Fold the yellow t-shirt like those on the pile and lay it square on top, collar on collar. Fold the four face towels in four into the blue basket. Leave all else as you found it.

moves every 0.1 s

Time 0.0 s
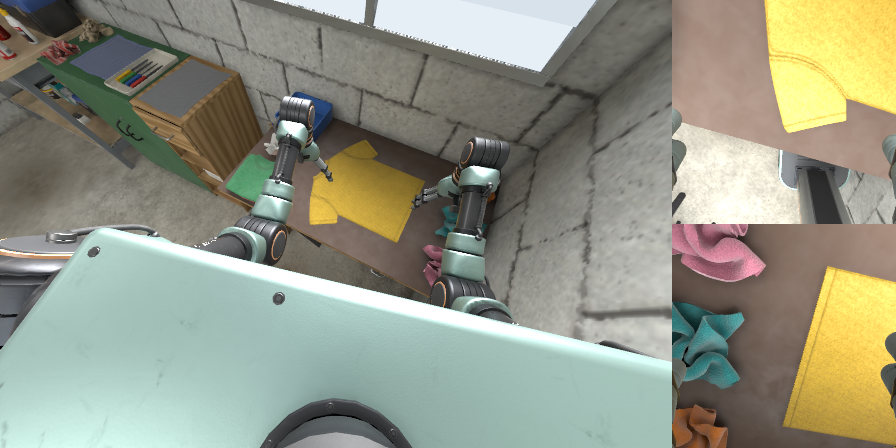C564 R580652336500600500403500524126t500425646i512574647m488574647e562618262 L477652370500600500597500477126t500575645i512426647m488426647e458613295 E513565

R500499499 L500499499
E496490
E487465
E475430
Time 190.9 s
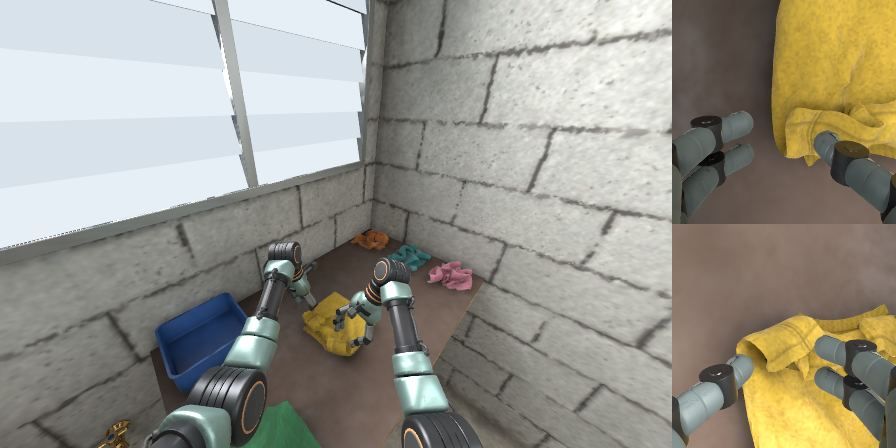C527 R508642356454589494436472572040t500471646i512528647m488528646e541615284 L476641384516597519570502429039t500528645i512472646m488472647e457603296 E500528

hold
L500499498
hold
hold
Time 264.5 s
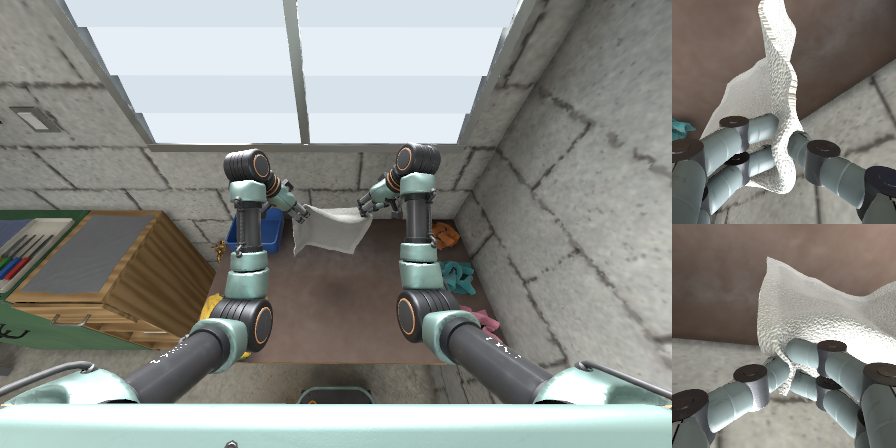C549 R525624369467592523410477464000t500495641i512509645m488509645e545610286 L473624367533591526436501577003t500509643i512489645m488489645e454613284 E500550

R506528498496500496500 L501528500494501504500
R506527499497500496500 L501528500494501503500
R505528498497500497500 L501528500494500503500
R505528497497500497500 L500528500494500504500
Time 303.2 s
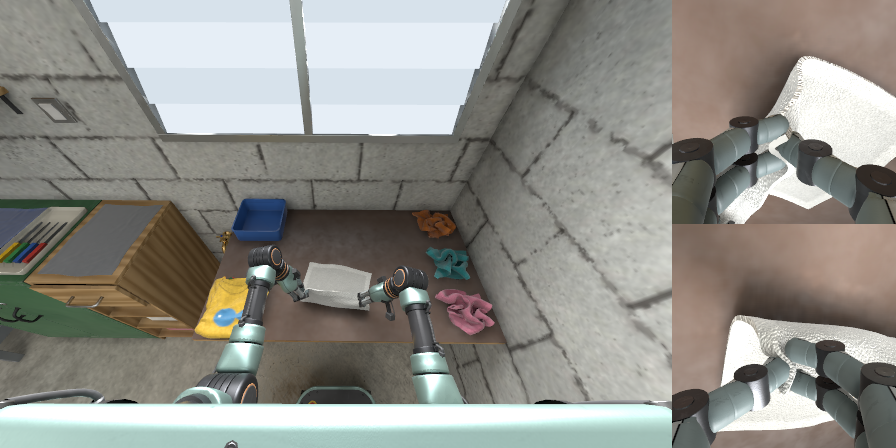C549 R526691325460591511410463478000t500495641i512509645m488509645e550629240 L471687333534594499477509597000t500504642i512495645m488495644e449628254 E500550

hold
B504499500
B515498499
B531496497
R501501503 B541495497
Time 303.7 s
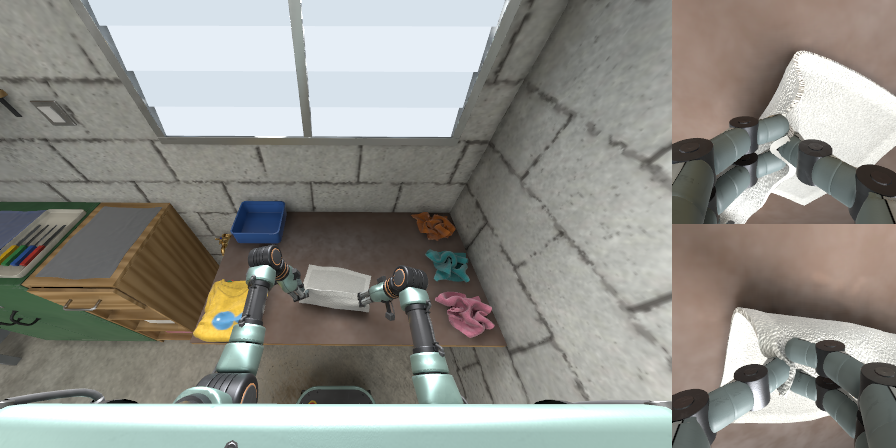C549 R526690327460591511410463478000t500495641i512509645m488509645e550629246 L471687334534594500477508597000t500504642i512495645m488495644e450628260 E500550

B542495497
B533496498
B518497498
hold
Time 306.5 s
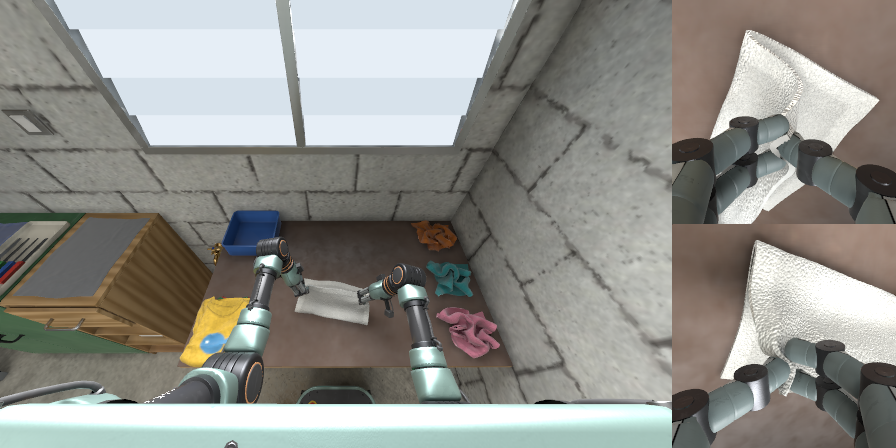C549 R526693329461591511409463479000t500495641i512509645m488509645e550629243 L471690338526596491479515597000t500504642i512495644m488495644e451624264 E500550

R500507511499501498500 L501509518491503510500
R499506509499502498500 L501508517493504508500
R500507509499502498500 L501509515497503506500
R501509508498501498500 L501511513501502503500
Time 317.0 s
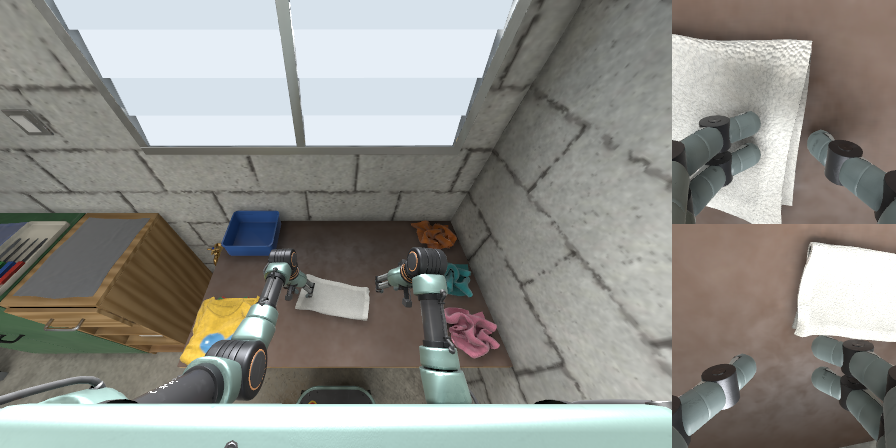C549 R544671329483597517402483498036t500473646i512526646m488526646e551629241 L467707341514599498402514517030t500524645i512477647m488477646e452623267 E500550

hold
L500502499
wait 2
Lt500501501i500501500
L501502499t500496499i500504499m500504499
L502502499500500498500t500490497i500509498m500508498
Lt500481493i500515495m500515495
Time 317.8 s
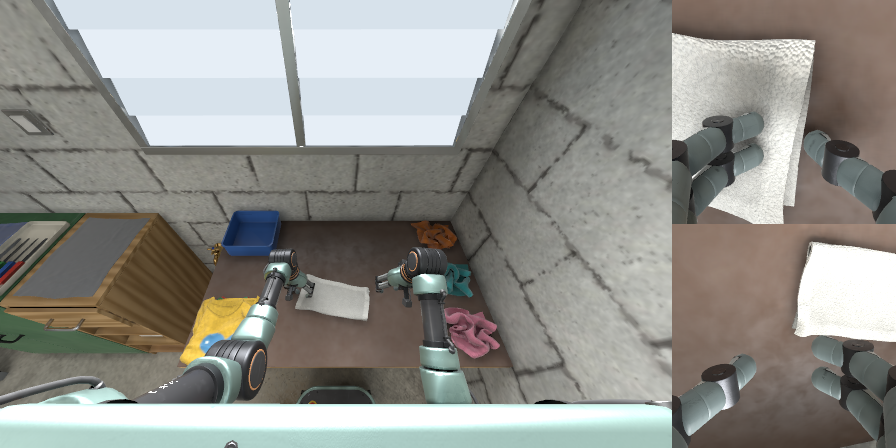C549 R544671329483597517402483498036t500473646i512526646m488526646e552629241 L468707341515599498403515517022t500519644i512480646m488480646e452623267 E500550

L502501498499501498500t500482493i500515495m500514495
Lt500479490i500519493m500519493
L501501498500500498500t500485493i500516494m500515495
Lt500488495i500513495m500512496
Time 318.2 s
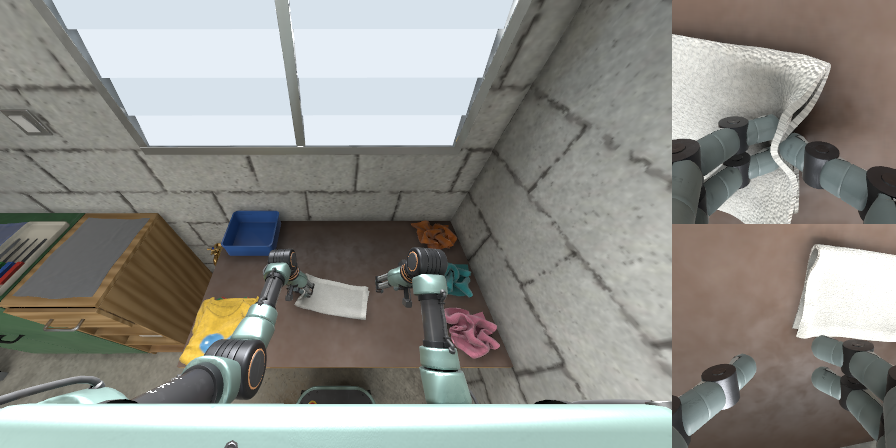C549 R544671329483597517402483498036t500473646i512526646m488526646e551629241 L469708341518598497403518517000t500506639i512490643m488491643e451623267 E500550

L501502498500500498500t500488495i500513495m500511496
L502502498m500511496
L503502498499500498500t500484492i500516493m500515494
Li500517493
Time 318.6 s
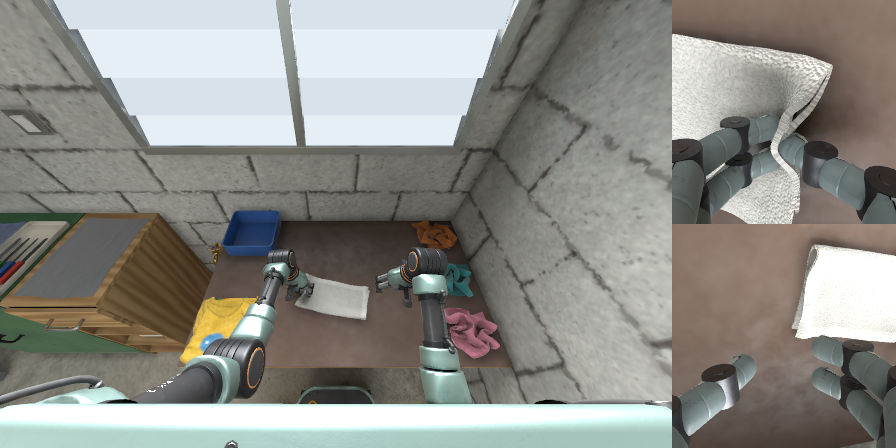C549 R544671329483597517402483498036t500473646i512526646m488526646e552629241 L469708341520598497403520517000t500506640i512491644m488492643e451623268 E500550

L503502498t500482490i500518492m500516493
L503502498500500499500i500518492
Lt500481489i500519491m500516492
Lm500516492
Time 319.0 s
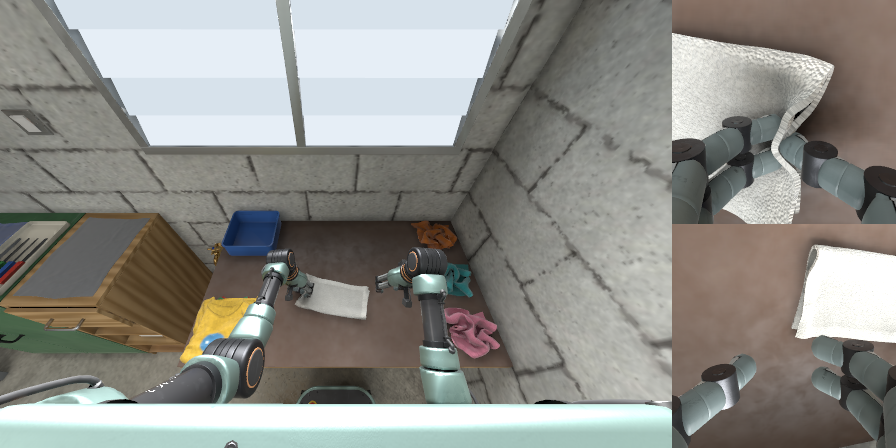C549 R544671329483597517402483498036t500473646i512526646m488526646e552629241 L469707341520598497404521517000t500506640i512491644m488493643e451623268 E500550

L503501498
hold
L503502498
Lt500480489
hold
hold
Lm500516492
Lm500517492
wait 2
Li500520491
L501498499t500480488
L502495498
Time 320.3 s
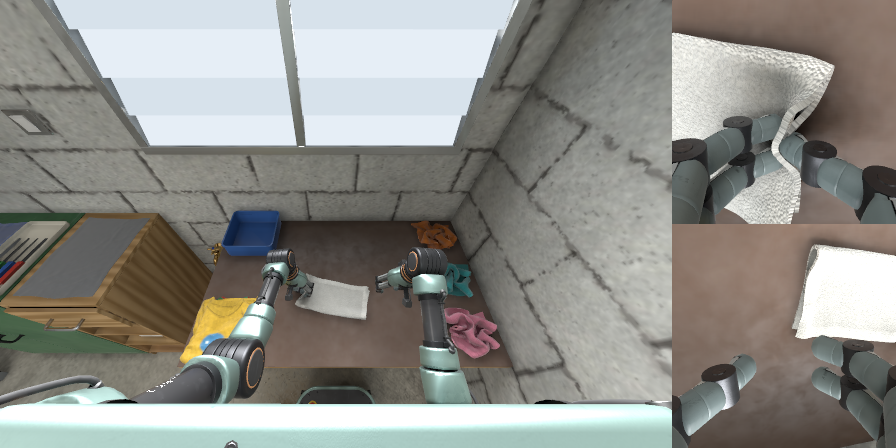C549 R544671329483597517402483498036t500473646i512526646m488526646e552629241 L469707341520598497404521517000t500506641i512492645m488494643e451623268 E500550

L504493498499500499500t500479488i500520490
L505490498499501498500m500517492
L504487498499501498500
L505485497499500496500m500517491
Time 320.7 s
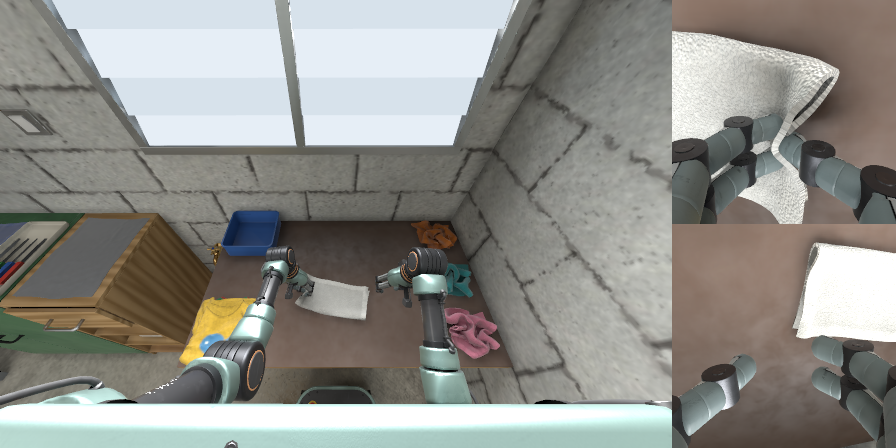C549 R544671329483597517402483498036t500473646i512526646m488526646e551629241 L470703340522597495404523517000t500505641i512492645m488494644e451623266 E500550

L507484498499500495500t500479487i500521489m500517491
L507484498499500494500
L508484498499500494500
L507485498498500494500
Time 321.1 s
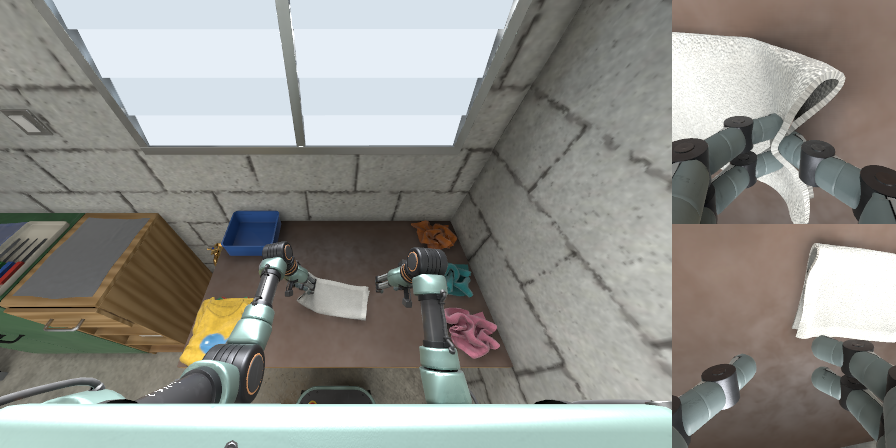C549 R544671329483597517402483498036t500473646i512526646m488526646e552629241 L474696339531595494406531517000t500505641i512492645m488494644e451624265 E500550

L507486498498500495500
L504491498
hold
hold
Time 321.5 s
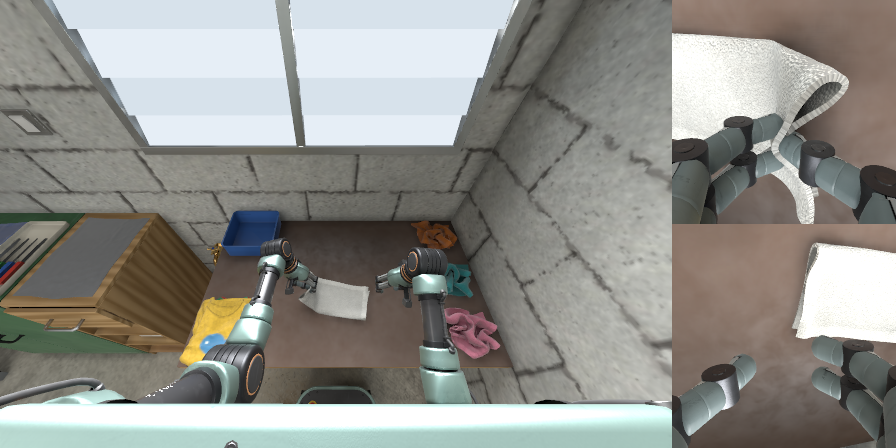C549 R544671329483597517402483498036t500473646i512526646m488526646e551629241 L476693339534594492408535516000t500505641i512492645m488494644e451624265 E500550

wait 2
L499499500
L498499500 B500499500
L497499500 B499498500
L497499500 B499496500
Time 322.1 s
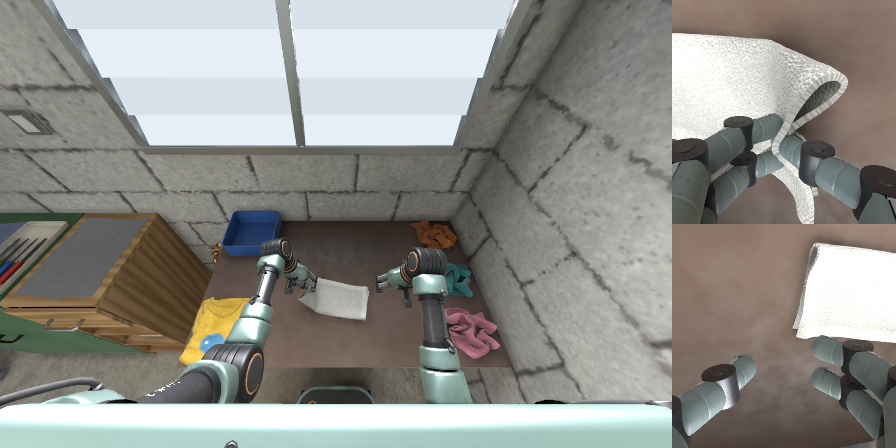C549 R544671329483597517402483498036t500473646i512526646m488526646e552629241 L475694339534594492408535516000t500505641i512492645m488494644e451624265 E500550

L496499500 B498495500
L495499501 B498494500
L494499502 B498493500
L492499502 B498492500
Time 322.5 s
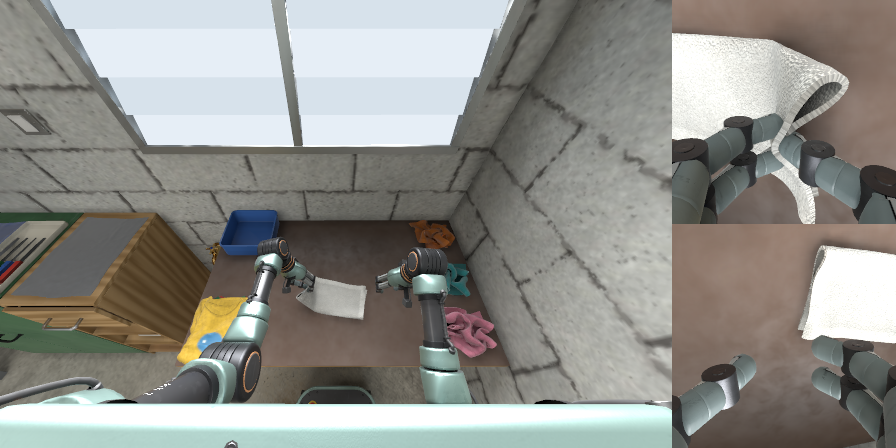C549 R544671329483597517402483498036t500473646i512526646m488526646e552629241 L473694340534594492408535516000t500505641i512492645m488494644e449624266 E500550

L491499502 B497491500
L490499502 B496490500
L490499502 B496489500
L489499502 B497489500
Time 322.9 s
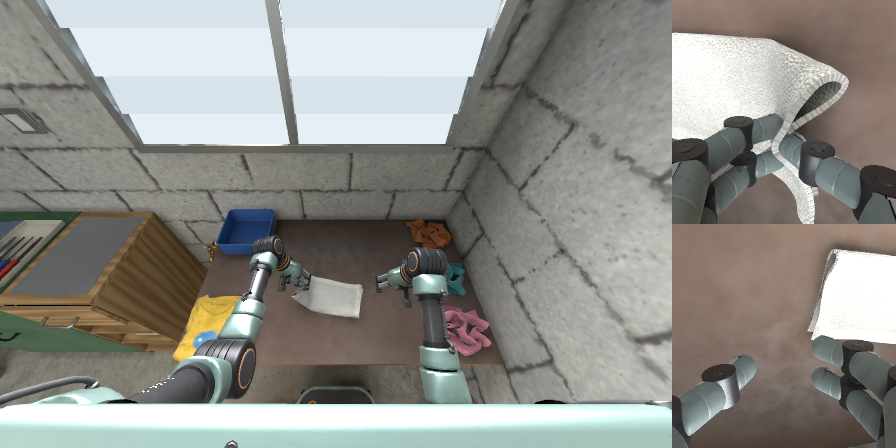C549 R544671329483597517402483498036t500473646i512526646m488526646e552629241 L469694341534594492408535516000t500505641i512492645m488494644e446624267 E500550

L488499503 B496488500
L487499504 B496487501
L486499504 B495486501
L486499503 B496485500
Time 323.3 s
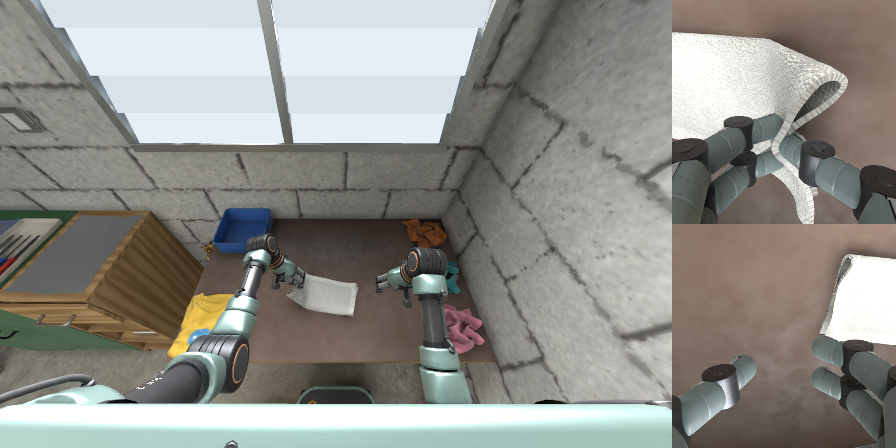C549 R544671329483597517402483498036t500473646i512526646m488526646e552629241 L464694343534594492408535516000t500505641i512492645m488494644e442623269 E500550

L486499503 B495485500
L485499504 B495484500
L485499505 B495484500
L484499504 B495484500
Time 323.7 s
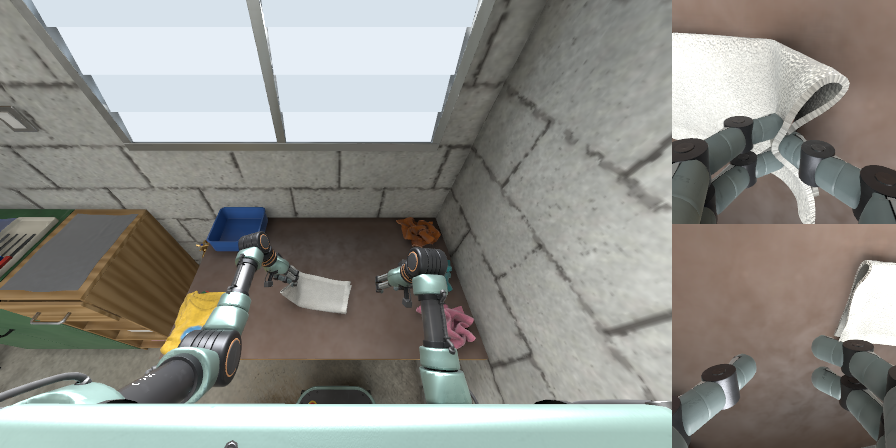C549 R544671329483597517402483498036t500473646i512526646m488526646e552629241 L457694345534594492408535516000t500505641i512492645m488494644e438622272 E500550

L483499505 B494483500
L483499505 B494483500
L483498504501501500500 B495483500
L484499503 B495483501
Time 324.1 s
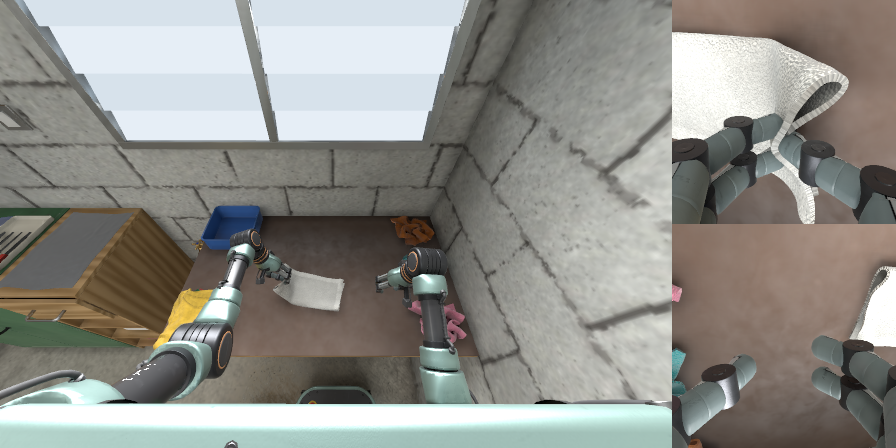C549 R544671329483597517402483498036t500473646i512526646m488526646e551629241 L450694348534594492408535516000t500505641i512492645m488494644e434620275 E500550

L483499505 B494483501
L484499505 B494483500
L484498504 B495483500
L483499504 B495483500
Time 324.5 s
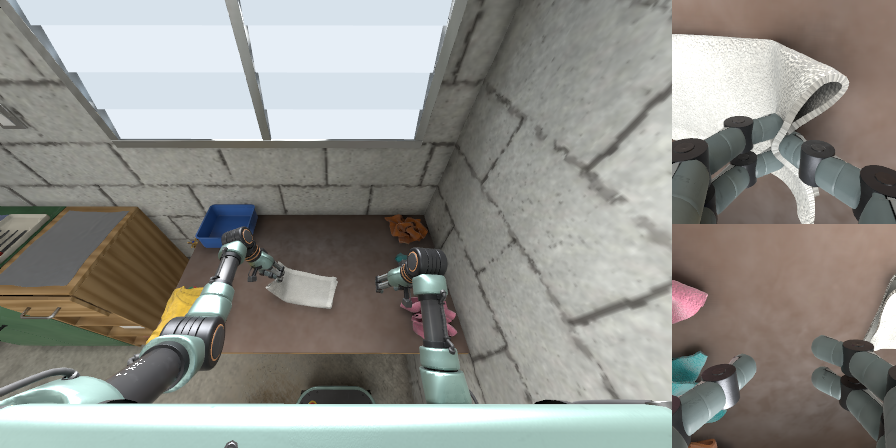C549 R544671329483597517402483498036t500473646i512526646m488526646e553629241 L443694350534594493408535517000t500505641i512492645m488494644e430617278 E500550

L484499505 B495484500
L485499504 B495485500
L485498504 B495485500
L485499504 B495485500
